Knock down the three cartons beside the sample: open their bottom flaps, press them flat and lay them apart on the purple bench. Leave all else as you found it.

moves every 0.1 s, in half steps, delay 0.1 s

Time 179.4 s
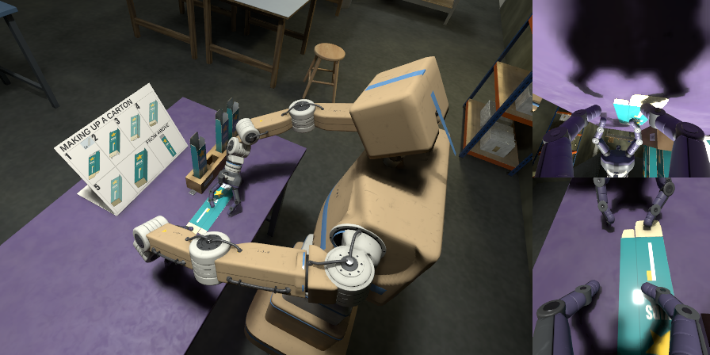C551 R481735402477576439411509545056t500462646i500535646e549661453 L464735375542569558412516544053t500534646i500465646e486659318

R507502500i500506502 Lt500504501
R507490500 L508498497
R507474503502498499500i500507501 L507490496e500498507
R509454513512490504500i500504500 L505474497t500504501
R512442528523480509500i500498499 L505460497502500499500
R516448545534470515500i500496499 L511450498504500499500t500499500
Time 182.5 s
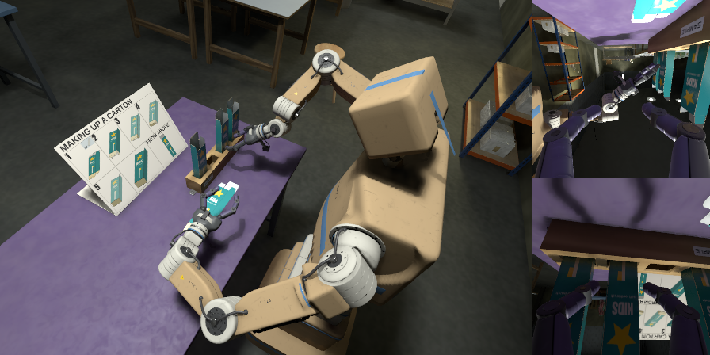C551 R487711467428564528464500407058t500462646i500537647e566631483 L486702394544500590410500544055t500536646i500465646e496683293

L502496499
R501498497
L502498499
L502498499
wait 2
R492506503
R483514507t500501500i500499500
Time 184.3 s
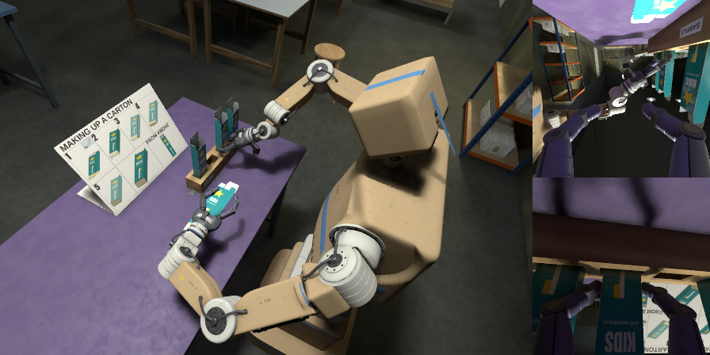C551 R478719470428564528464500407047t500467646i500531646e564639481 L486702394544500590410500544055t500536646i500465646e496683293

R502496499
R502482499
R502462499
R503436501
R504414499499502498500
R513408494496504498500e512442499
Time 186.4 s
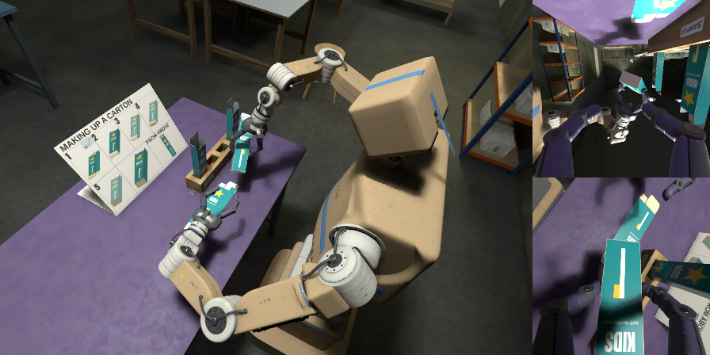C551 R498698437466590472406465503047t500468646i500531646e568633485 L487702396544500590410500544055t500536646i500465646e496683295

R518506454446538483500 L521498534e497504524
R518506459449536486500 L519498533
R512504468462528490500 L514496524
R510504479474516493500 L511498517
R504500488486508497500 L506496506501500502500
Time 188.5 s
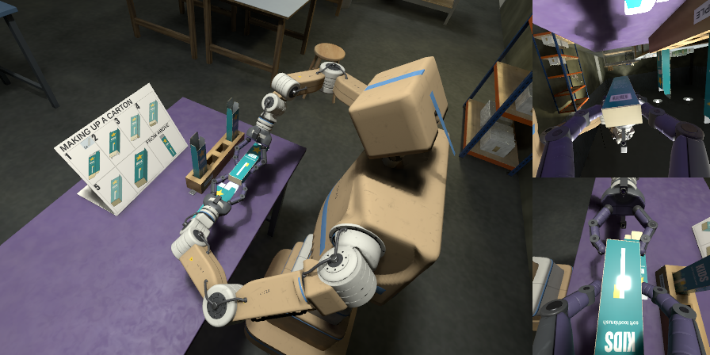C551 R501700425464576446411489545047t500468646i500531646e574644490 L493703409545505589411489545049t500534646i500468646e496684301

hold
L501496497i500509498
L498496494
L499496491
L499498491
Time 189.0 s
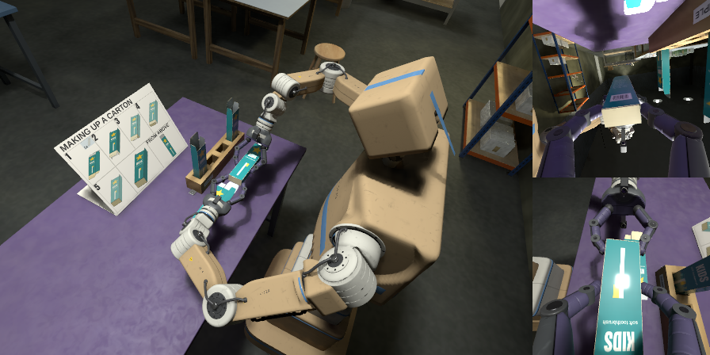C551 R501700425464576446411489544046t500468646i500531646e574644490 L493703408545505589411489545047t500533646i500469646e496684301

L499498491
L498496489
L498494489
L497492488498500497500
L497484488496500493500t500494499i500508499
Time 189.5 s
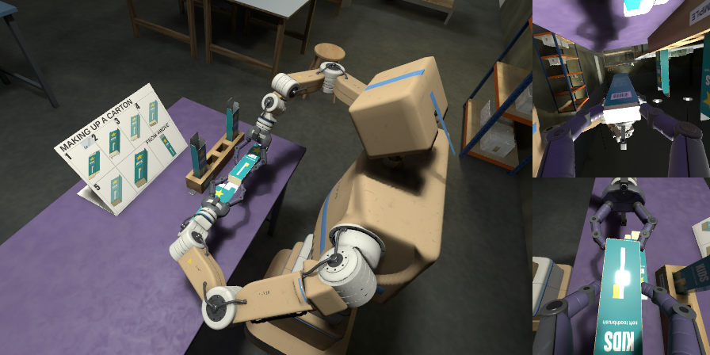C551 R501700425464576446411489545047t500468646i500531646e574644490 L492703406545505589411489545045t500532646i500470646e496683299

L498478487495500489500
L502474492495500489500t500495500i500506500
L501474494496500491500i500503500
L502478499t500502502i500495502
L502484499t500504501
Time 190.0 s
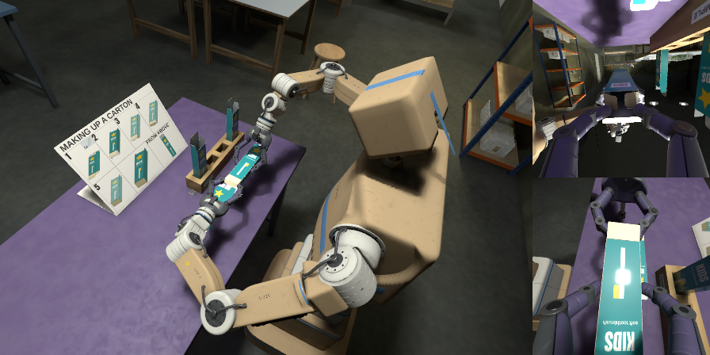C551 R501700425464576446411489545047t500468646i500531646e574644490 L491697404545505589411499545027t500524645i500479645e495682297

L504494499
L503504498
L502516499i500499500
L502522499
L502516499
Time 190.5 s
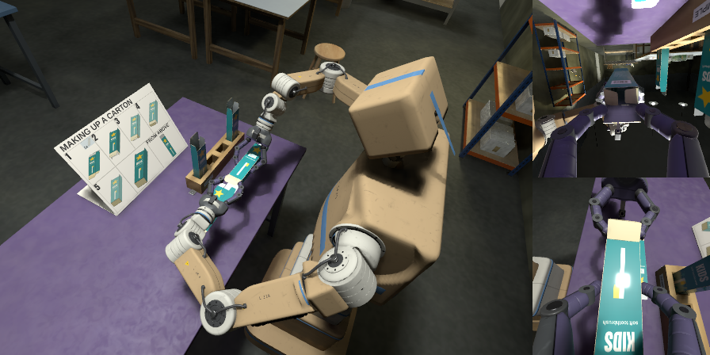C551 R501700425464576446411489545047t500468646i500531646e574644490 L491699404545505589411499545038t500528646i500473647e495683298

hold
hold
hold
L489498505498500501500
L477500513
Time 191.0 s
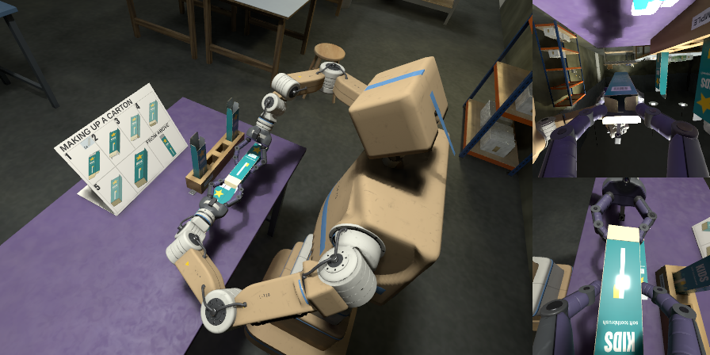C551 R501700425464576446411489545047t500468646i500531646e574644490 L490701405545505589411499545038t500528646i500473647e495682299

L482500519498500501500
L494498521
L504498521
L509498521
L508498516
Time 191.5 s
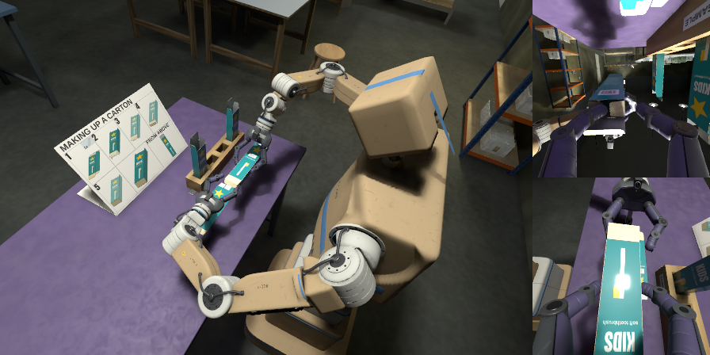C551 R501700425464576446411489545047t500468646i500531646e574644490 L488701410545506589411499545038t500528646i500473647e493680305

L501496509
L492496506
L485496503
L481496496
L479496490
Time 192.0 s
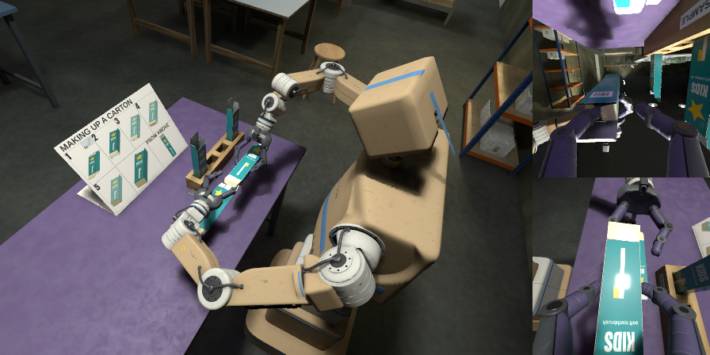C551 R501700425464576446411489545047t500468646i500531646e574644490 L484701412545506589411499545038t500528646i500473647e492678309

L479496490
L481496493
L487496494
L492498491t500506500i500494500
L489500481t500508500i500491500
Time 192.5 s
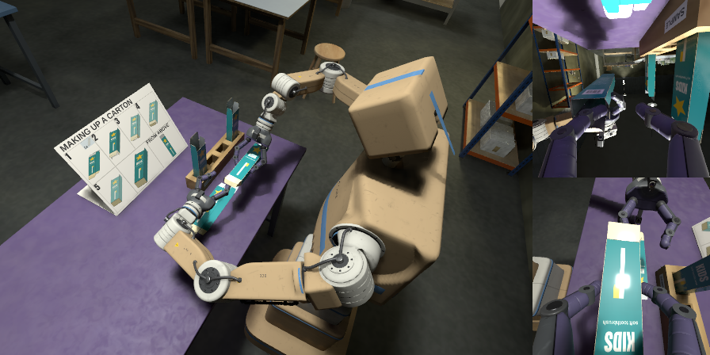C551 R501700425464576446411489545047t500468646i500531646e574644490 L479701410545506589411499545040t500529646i500472647e490674311

L487500470i500492500
L500498457
L516498448
L529498449
L532496462
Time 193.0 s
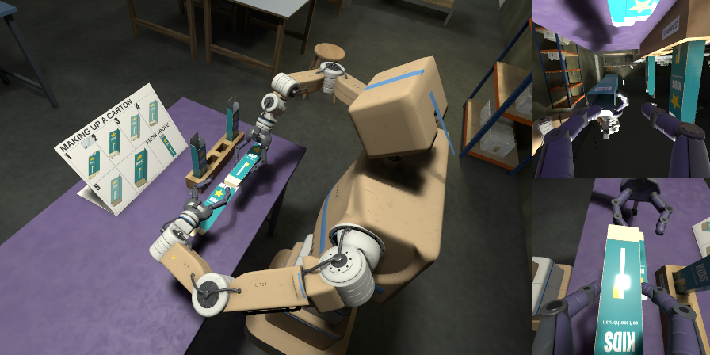C551 R501700425464576446411489545047t500468646i500531646e574644490 L480702399544506589411499545054t500536646i500465647e491677300

L523496480
R503498501
hold
hold
R505504511 L508498512493498500500
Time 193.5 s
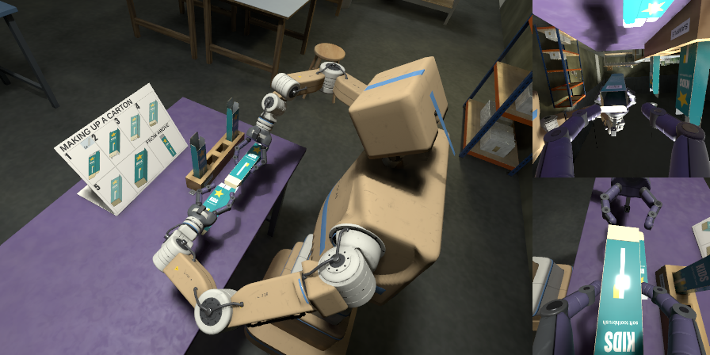C551 R501700425464576446411490545047t500468646i500531646e574644490 L483702397545506589411499545054t500536646i500465647e493678296

R508514526502500499500 L513502527486494500500
R512530550 L521512549479492502500
R515542569502500499500 L523522567478492503500
R516548581502500499500 L525524580475492502500
R517548583503500498500 L526524581472490502500
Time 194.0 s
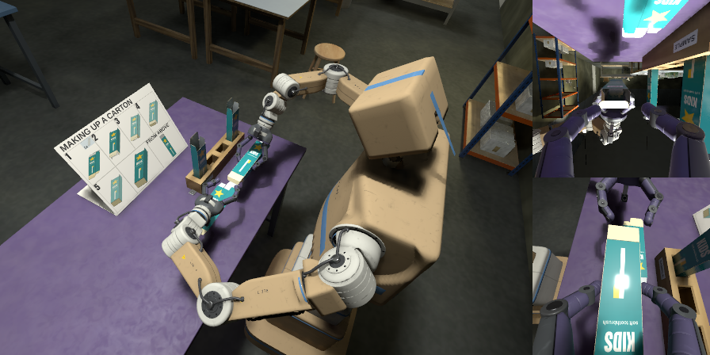C551 R504709439465577446411490544047t500468646i500531646e581648494 L487707411540522589408505539054t500536646i500464647e493680304

R517548583503500498500 L527526580469488501500
R516550581503500498500 L527524580468488502500
R516550578503500498500 L526522579468488502500
R515548577 L524522575469488504500
R513548563503500498500 L522522562469488504500
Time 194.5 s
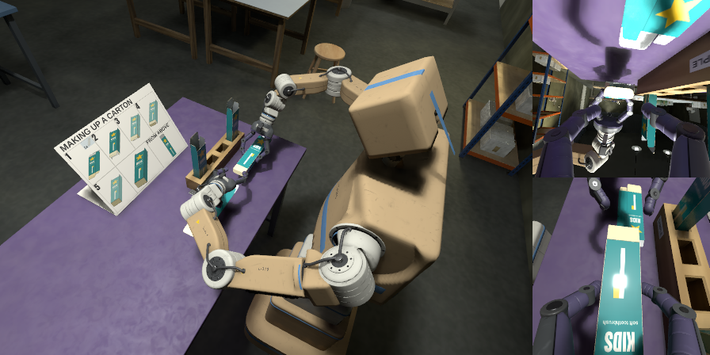C551 R507722461466578448411491544047t500468646i500531646e585651495 L493714432531546583405514528054t500536646i500464647e494676323

R510548551 L521522549469488504500
R506542530 L516518530471490503500
R504538514 L512516514473492503500
R502526503 L509506503478492503500
R502514499t500507499i500490499 L509500499481494503500
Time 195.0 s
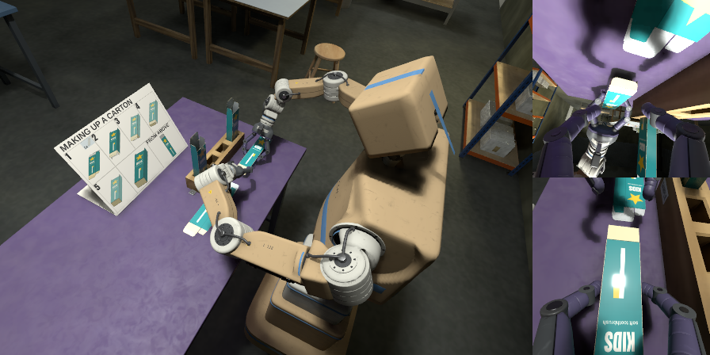C551 R509734469467579448410491543047t500468646i500531646e583655493 L496720440523566572403517516054t500536646i500464647e497669338

R499504498t500502500i500497500 L506496498487496502500
R497500499t500499500i500501500
R496500498t500497500i500503500 L501496497500500500500
R496498498t500496500i500504500
L502496496
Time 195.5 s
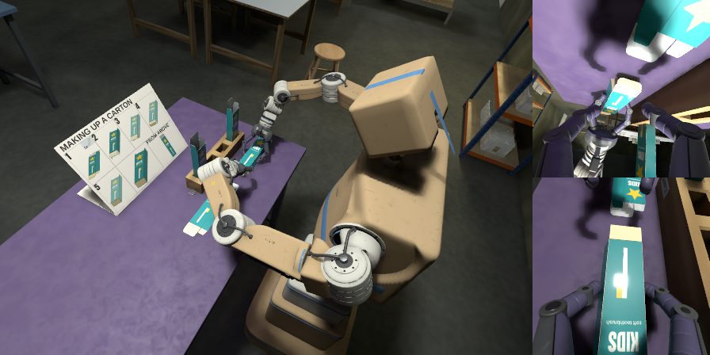C551 R508735470467579448410491544054t500465646i500535647e581656493 L496720440522570568402517513054t500536646i500464647e498667340

hold
hold
hold
hold
hold
R502496496 L500496493
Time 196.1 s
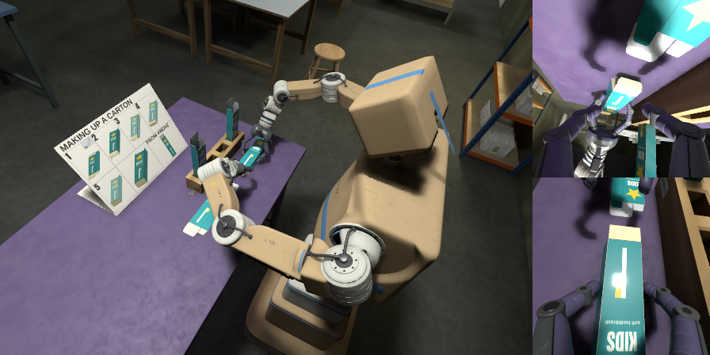C551 R508735470467579449410491544056t500463646i500536647e581656493 L496720440522570568402517513054t500536646i500464647e497667340

hold
hold
hold
R513476506494500499500 L503498498
R527458511488502496500i500501500e511476512 L504500499
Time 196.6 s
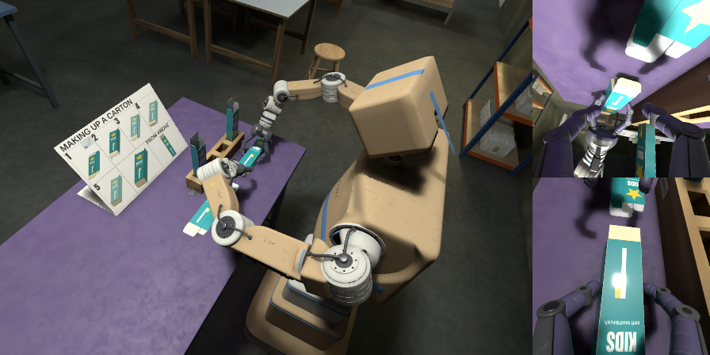C551 R508733470467579448410492544056t500463646i500536647e582655493 L496720440522570568402517513054t500536646i500464647e497667340

R541458507485502488500 L507502503
R548472497488500482500 L507504507
R552484492489498481500 L511508512
R549494491491498482500 L510510515
R527504494 L513512516
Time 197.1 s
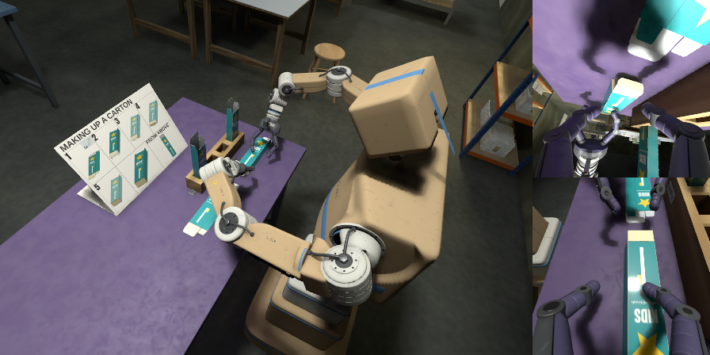C551 R520727471477576440411508544057t500463646i500537647e586651496 L498723443522570568402518513054t500536646i500464647e500667343

R506512498 L510510515
R491516501499500498500 L511508512
R485516503 L508506509
R485518503 L508504504
R488516503i500499500 L504502502
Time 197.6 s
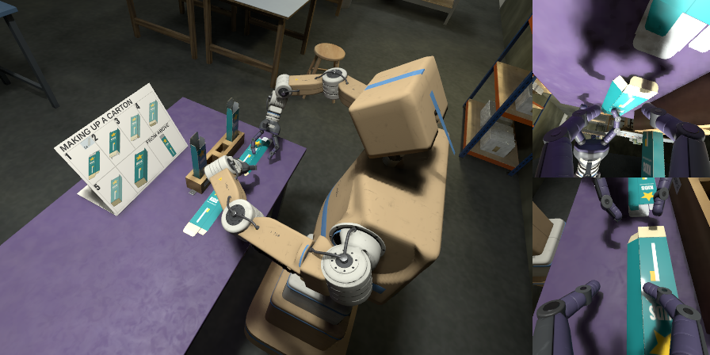C551 R518732472479576438411511544058t500463646i500537647e580653493 L500726447522570568402517514054t500536646i500464647e503667348

R492516503 L506512501
R497516499 L506526501
R501512497 L504530499
R501506497 L504526499
R502504496 L504522495
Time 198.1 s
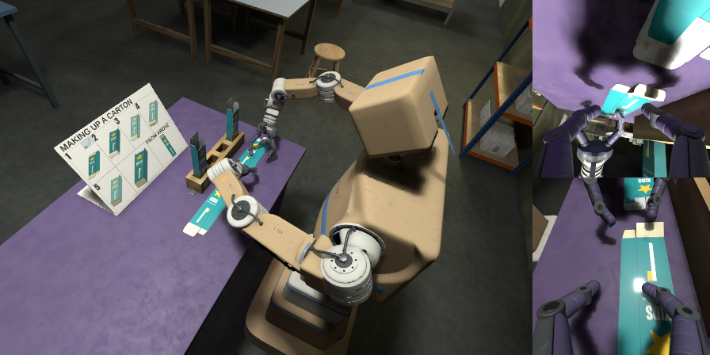C551 R516735473478576438411510544056t500463646i500535646e577655490 L500732448522570568402518514054t500536646i500464647e507667352

Ri500502501 L503516493
Ri500503501 L500512493
L501508494
Ri500504501
Lt500503501
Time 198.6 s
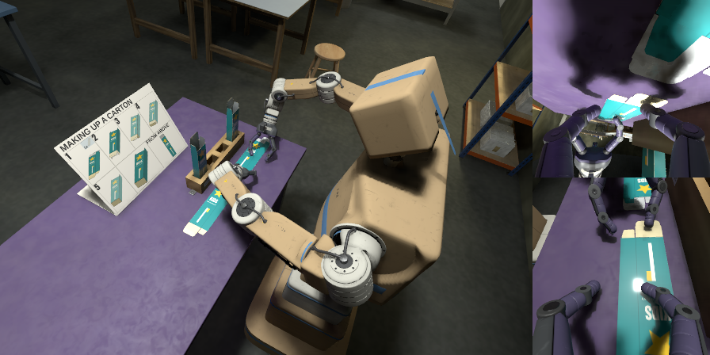C551 R516735473478576439411510544055t500463646i500535646e577655490 L500735448521570569402517513053t500534645i500464647e509668353

Ri500505502
Lt500504501
R504500495
R504488495i500506502 L506496491t500505502
R502472496503498498500 L505484489
R498452497512490504500i500504500 L503466486t500505501
R498442497523480509500i500498499 L499448481503502498500t500501500
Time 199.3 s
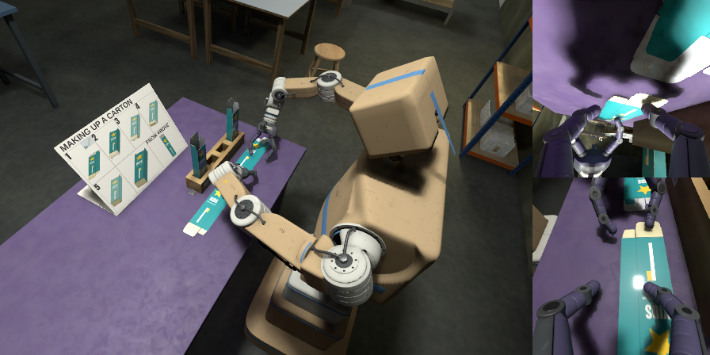C551 R516732473479577440410509543060t500463646i500540648e578651492 L500733448521570568402517513057t500538647i500464647e506668350

R493448497534470515500 L496442469509502499500t500498499
R488460501545462520500i500497499 L493446457513504498500
R487468502551458522500 L489458445519506497500
R486470504552456523500 L486468440524508496500
R486472504552456523500e497456499 L485472438527510497500
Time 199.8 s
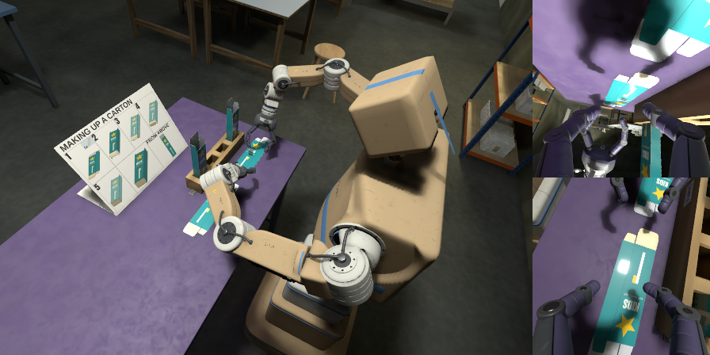C551 R513722475479591465402482512058t500463646i500537647e581640494 L498721438524562575403516518055t500537646i500464647e496675331

R486472504551456522500 L487474437528510496500e493534425
R488472503551458522500 L487476437528510496500
R488472503552456523500 L485476435529510497500
R488472503552458523500 L485476438528508498500
R488472503552458523500 L484476436528508496500
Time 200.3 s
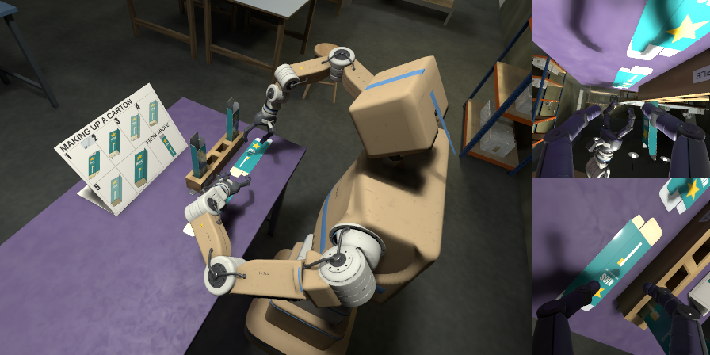C551 R509715478467594498413469461058t500463646i500537647e582631494 L494714423532542585405512529055t500537646i500464647e495682311

R488474503552458523500 L485476438528510496500
R487476506552456523500 L483476439528510496500
R488476508552456523500 L483474439527508497500
R488476508550458524500 L485474438527508497500
R486480507546460522500 L487476441527508497500
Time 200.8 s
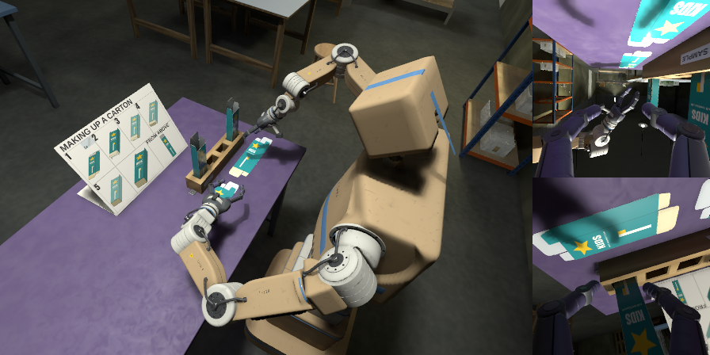C551 R505709480444580522443481420058t500463646i500537647e585630495 L489708407539520590408507538055t500537646i500464647e496683298

R482490509541466518500 L488478446525508498500
R475504512529476514500e507524507 L490482456521506498500
R470514513518486509500e494520499 L492484467516506499500
R473516511509492506500 L496488476511504498500
R483512507 L499492484507502500500
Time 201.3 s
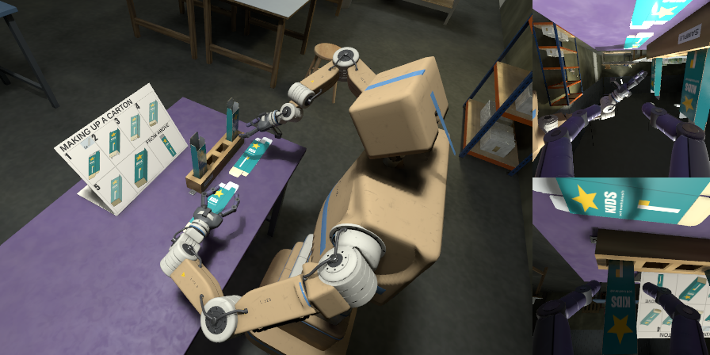C551 R498709483429565527465500406058t500463646i500537647e586635497 L486703395544503590410501544055t500537646i500464647e496682293

R494506502 L503496493504502499500
hold
hold
hold
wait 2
R503498501
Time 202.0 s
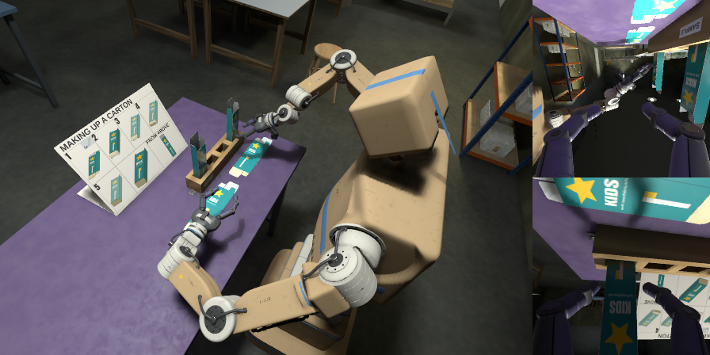C551 R496711484428564527465500406058t500463646i500537647e586636497 L486702394545500589411500545055t500537646i500464647e495682293

L503496501
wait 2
L503498498
R500498500
R492506503
R483516507t500501500i500499500
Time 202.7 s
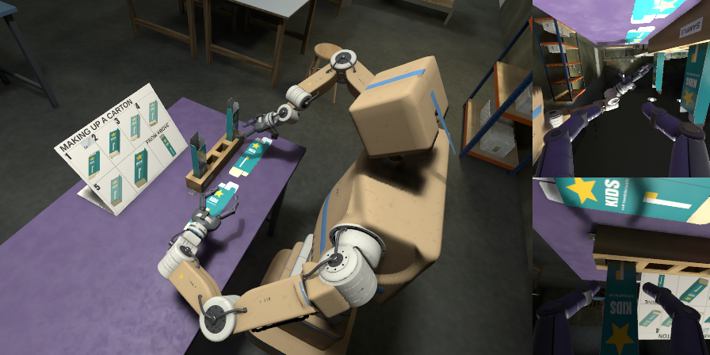C551 R496711484428564527465500406058t500463646i500537647e586637496 L486702394545500589411500545055t500537646i500464647e495682293

R475522509t500504499i500494499
R473524511t500501500i500499500
R475522509503500501500t500504500i500494500
R478518507t500504501
R486512504i500495500
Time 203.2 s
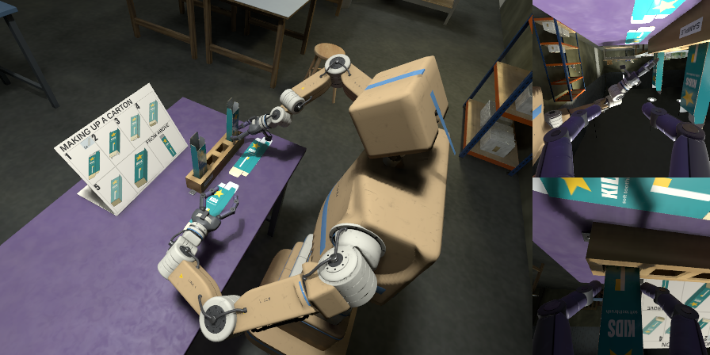C551 R489718487428564527465501406051t500466646i500534646e580641494 L486702394545500589411500545055t500537646i500464647e495682293

R492506503t500501500i500499500
Rt500504499i500494499
Rt500508498i500488498
Rt500509498i500486497
hold
R502494499t500510498i500486497
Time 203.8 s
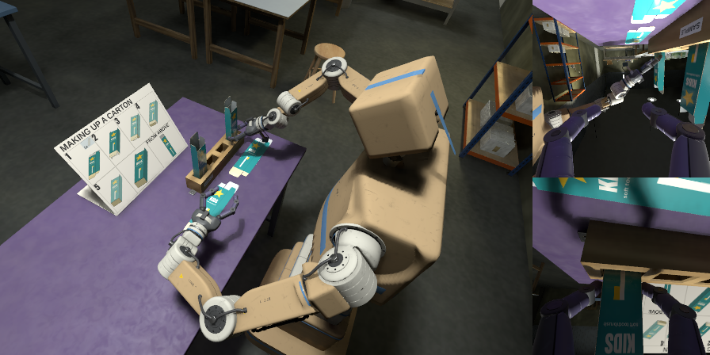C551 R487719488428564527465501406047t500468646i500531646e580642493 L486703394545500589411500545055t500537646i500464647e495682293

R502482499
R502462499
R502436499e504464502
R504414499e506446501
R513408494496504498500
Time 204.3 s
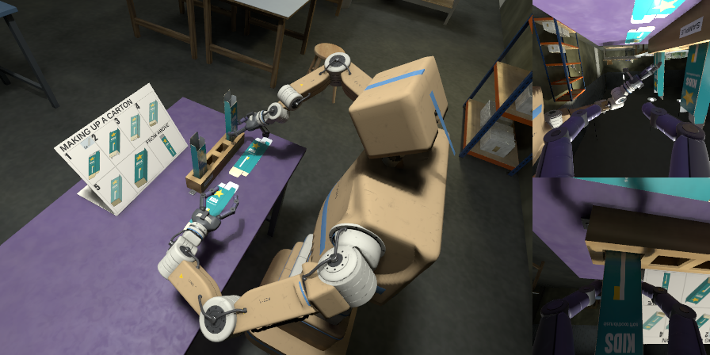C551 R487707488428564527465501406047t500468646i500531646e582635494 L486703394545500589411500545055t500537646i500464647e495682293

R524416486489508495500
R548440471477516491500
R562466456468524488500
R550482442457534486500
R529494432449540481500
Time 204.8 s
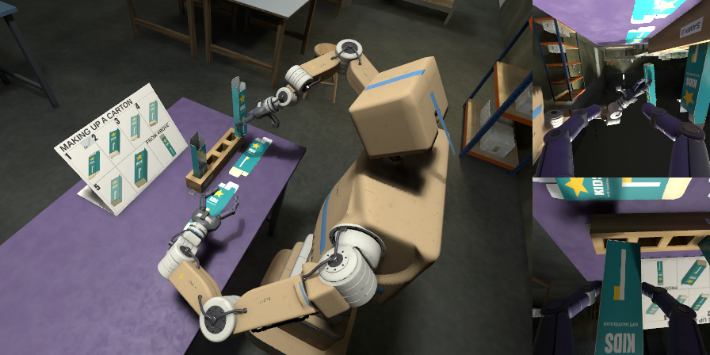C551 R498695479437574523450483415047t500468646i500531646e584625494 L486702394545500589411500545055t500537646i500464647e495682293

R512500427445542479500e452478467
R503502426443542480500e456486470
R502504424443542480500
R504504427444540482500
R504504427443540480500
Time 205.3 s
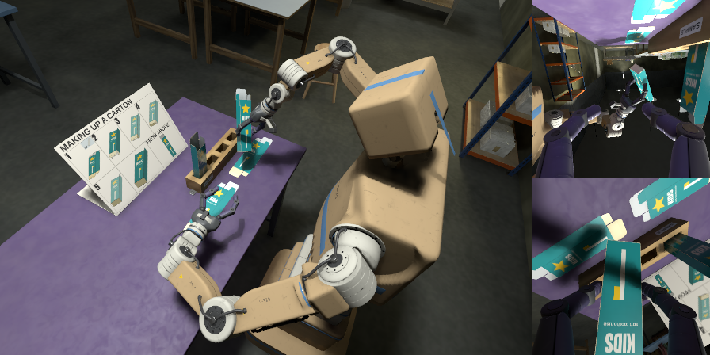C551 R500696460456590501419461455047t500468646i500531646e575622488 L486702394545500589411500545055t500537646i500464647e495682293

R503504428442540481500 L503496501
R504506430444540482500 L506496506
R504506430446540483500 L511496512
R504506427443542483500 L516498523
R504506430444540482500 L519498533
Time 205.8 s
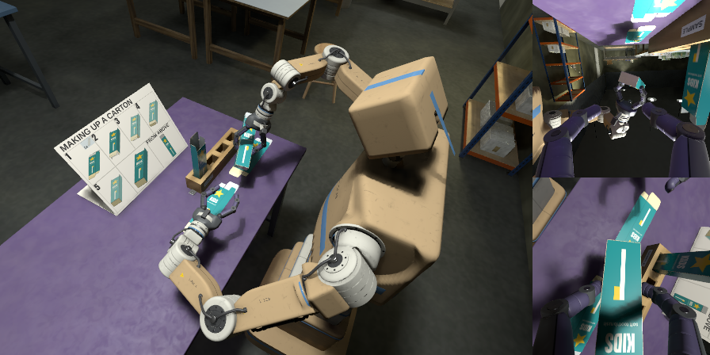C551 R501698440466589469406467508047t500468646i500531646e572631488 L487702397545500589411500545055t500537646i500464647e496683295

R505506432446540483500e505548511 L522498536
R507506438449536486500 L519496533
R505504453462528490500 L516496523
R503502469474518493500 L512496514
R503500483 L506498506
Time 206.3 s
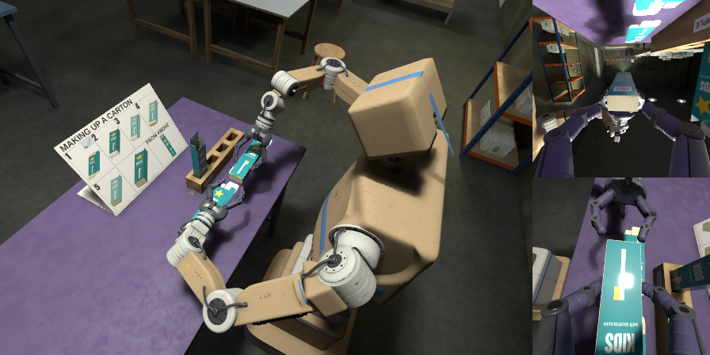C551 R501700426465577447411489543047t500468646i500531646e574642490 L491702404545500589411500545055t500537646i500464647e497685299

hold
R502498499500500500500 L502496499
hold
L503498501
L507498507498500508500
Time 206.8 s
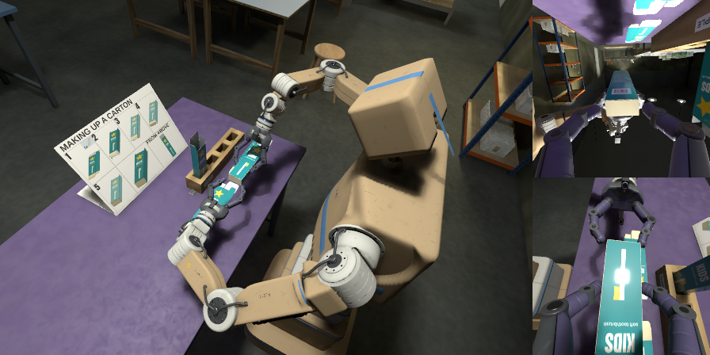C551 R501700425464576446411490544047t500468646i500531646e574642490 L491703405545500589411500545055t500537646i500464647e497685299

L511496517497500517500
L512496518498500518500
L511496517498500516500
L508496509499500510500
hold
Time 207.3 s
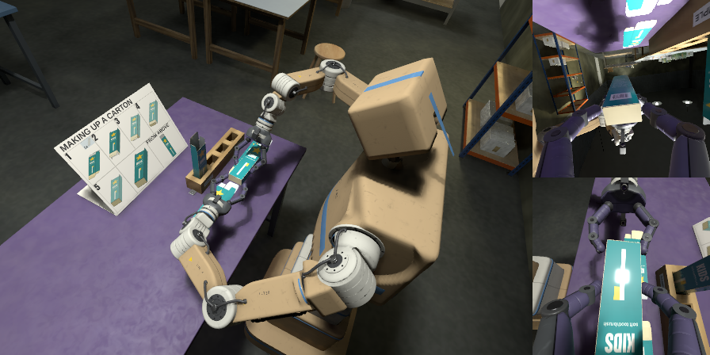C551 R501700425464576446411490544047t500468646i500531646e574642490 L493703409544507589411489545055t500537646i500464647e496684300

hold
Lt500494500i500506500
L502496499t500498500i500503500
Lt500495499i500508499
Lt500495499i500509498
Lt500493499i500510498
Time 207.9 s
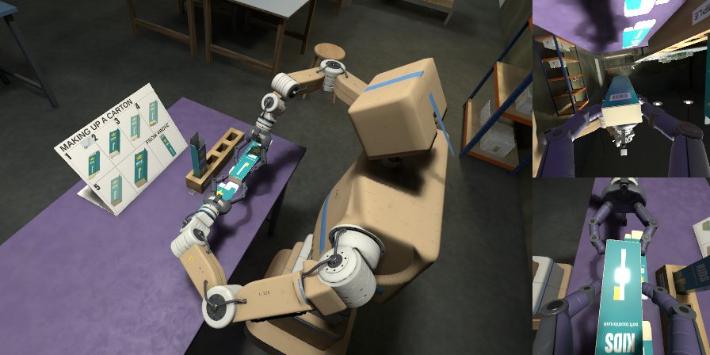C551 R501700425464576446411490544047t500468646i500531646e574642490 L493703409544508589411489545049t500534646i500468647e496684300

L502496496t500493499
L501496494t500492499
L500498493t500493499
L499498491
L498496489
